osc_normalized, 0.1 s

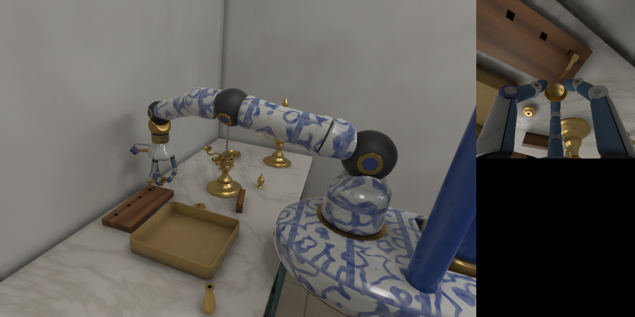R 692 -116 84, -1 0 -100, 5 -100 0, 28, tips 0 -23 146, 19 11 146, -19 11 146. Base. Camera 150 614 555, 30 -87 -39, -93 -36 7

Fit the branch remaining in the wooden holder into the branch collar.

[0.000, 0.000, 0.000, 0.000, 0.000, 0.000, 0.81, 0.000, 0.000, 0.000, 0.000, 0.000, 0.000, 0.000, 0.000, 0.000, 0.000, 0.000, 0.000]
